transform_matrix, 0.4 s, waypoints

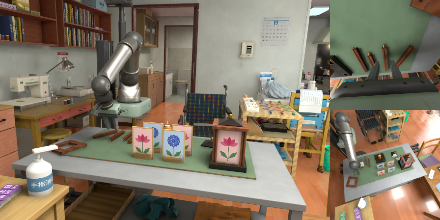R 153 -498 73, 2 42 -91, -100 4 0, 31. Base. Camera 660 -1552 395, -23 95 -20, 97 24 2
matrix: -0.032 -0.999 0.016 0.153 -0.905 0.036 0.423 -0.498 -0.424 0.000 -0.906 0.073; gripper: 0.031
base: 0.000 0.000 0.000

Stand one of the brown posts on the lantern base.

matrix: -0.032 -0.999 0.015 0.154 -0.906 0.036 0.423 -0.486 -0.423 0.000 -0.906 0.024
